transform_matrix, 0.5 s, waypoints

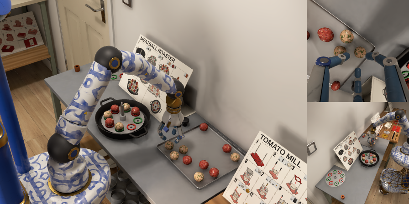R 533 -6 75, -1 2 -100, -8 100 2, 45, tips 0 -31 146, 26 15 146, -27 15 146. Base. Camera -266 -990 1235, 46 65 -61, 81 -58 0
matrix: -0.997 -0.076 -0.014 0.533 -0.076 0.997 0.017 -0.006 0.013 0.018 -1.000 0.075; gripper: 0.045; thumb: 0.000 -0.031 0.146; index: 0.026 0.015 0.146; middle: -0.027 0.015 0.146
base: 0.000 0.000 0.000

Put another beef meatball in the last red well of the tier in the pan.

matrix: -0.997 -0.075 -0.014 0.536 -0.075 0.997 0.013 -0.113 0.013 0.014 -1.000 0.068; index: 0.027 0.016 0.146; middle: -0.026 0.016 0.146
